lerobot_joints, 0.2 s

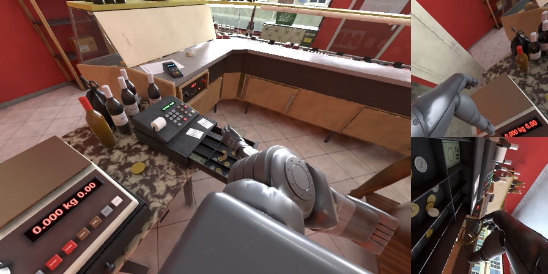R joints -56 23 38 130 -27 -39 12, 184 -601 150, 4 -89 -46, 99 -2 12, 74, tips 15 3 126, 21 93 127, 4 89 126, -12 90 122, -28 92 108. L joints 121 9 -87 70 -98 89 -119, 550 -21 511, 0 0 -100, -100 0 0, 96, tips 15 12 123, 21 -106 124, 4 -106 125, -13 -107 122, -28 -104 102. Torso joints 280. Camera 57 -73 672, 34 -62 -71, -86 -52 4
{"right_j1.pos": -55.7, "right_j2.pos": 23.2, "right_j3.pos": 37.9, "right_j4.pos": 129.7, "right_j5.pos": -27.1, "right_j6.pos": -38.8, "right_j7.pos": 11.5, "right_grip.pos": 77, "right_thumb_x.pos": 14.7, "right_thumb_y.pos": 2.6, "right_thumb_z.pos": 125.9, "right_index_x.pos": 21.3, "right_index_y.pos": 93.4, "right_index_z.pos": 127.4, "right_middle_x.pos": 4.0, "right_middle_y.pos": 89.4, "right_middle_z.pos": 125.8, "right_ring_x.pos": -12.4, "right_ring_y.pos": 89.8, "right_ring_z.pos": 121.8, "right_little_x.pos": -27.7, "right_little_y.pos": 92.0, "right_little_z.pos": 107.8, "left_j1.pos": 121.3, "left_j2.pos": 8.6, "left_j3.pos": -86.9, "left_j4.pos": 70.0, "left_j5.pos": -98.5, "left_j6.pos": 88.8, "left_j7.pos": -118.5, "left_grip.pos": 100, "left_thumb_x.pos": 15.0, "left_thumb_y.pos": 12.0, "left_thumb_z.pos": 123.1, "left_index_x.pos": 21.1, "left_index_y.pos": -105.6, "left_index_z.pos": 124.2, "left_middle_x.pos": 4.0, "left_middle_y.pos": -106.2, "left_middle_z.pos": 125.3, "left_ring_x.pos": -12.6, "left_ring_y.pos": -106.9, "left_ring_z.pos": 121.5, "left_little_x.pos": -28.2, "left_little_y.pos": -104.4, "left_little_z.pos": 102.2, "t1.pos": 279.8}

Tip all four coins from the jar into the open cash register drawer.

{"right_j1.pos": -55.4, "right_j2.pos": 24.1, "right_j3.pos": 36.0, "right_j4.pos": 130.2, "right_j5.pos": -28.9, "right_j6.pos": -41.0, "right_j7.pos": 6.7, "right_grip.pos": 61, "right_thumb_x.pos": 12.3, "right_thumb_y.pos": 25.6, "right_thumb_z.pos": 126.0, "right_index_x.pos": 21.6, "right_index_y.pos": 87.3, "right_index_z.pos": 128.3, "right_middle_x.pos": 4.2, "right_middle_y.pos": 75.3, "right_middle_z.pos": 124.3, "right_ring_x.pos": -12.3, "right_ring_y.pos": 86.4, "right_ring_z.pos": 121.8, "right_little_x.pos": -27.7, "right_little_y.pos": 92.0, "right_little_z.pos": 107.8, "left_j1.pos": 121.1, "left_j2.pos": 8.6, "left_j3.pos": -86.9, "left_j4.pos": 70.1, "left_j5.pos": -98.5, "left_j6.pos": 88.7, "left_j7.pos": -118.4, "left_grip.pos": 100, "left_thumb_x.pos": 15.0, "left_thumb_y.pos": 12.0, "left_thumb_z.pos": 123.1, "left_index_x.pos": 21.1, "left_index_y.pos": -105.6, "left_index_z.pos": 124.2, "left_middle_x.pos": 4.0, "left_middle_y.pos": -106.2, "left_middle_z.pos": 125.3, "left_ring_x.pos": -12.6, "left_ring_y.pos": -106.9, "left_ring_z.pos": 121.5, "left_little_x.pos": -28.2, "left_little_y.pos": -104.4, "left_little_z.pos": 102.2, "t1.pos": 281.1}
